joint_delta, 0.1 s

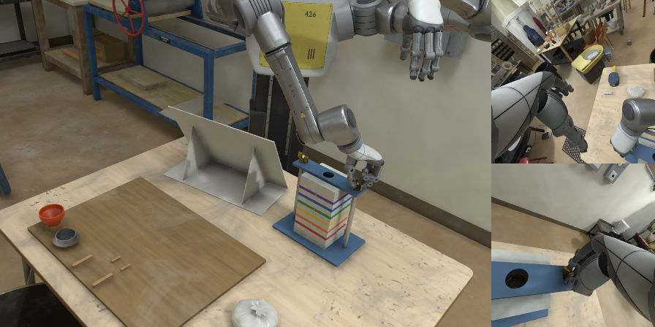R joints 109 12 -136 84 34 26 62, 555 166 250, -1 0 -100, -25 97 0, 9, tips 16 35 133, 25 61 135, 7 60 135, -11 43 69. L joints 85 64 -47 120 76 -99 70, 621 195 619, 0 0 -100, -100 0 0, 104, tips 9 10 133, 25 -112 135, 6 -113 135, -11 -113 131. Torso joints 829. Base. Camera 1613 -205 953, -85 4 -52, 2 100 6

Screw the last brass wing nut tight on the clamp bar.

R501501500502500499500491t503528488i497483493m498486492r500500497 L500500500501500500500500 B500500500
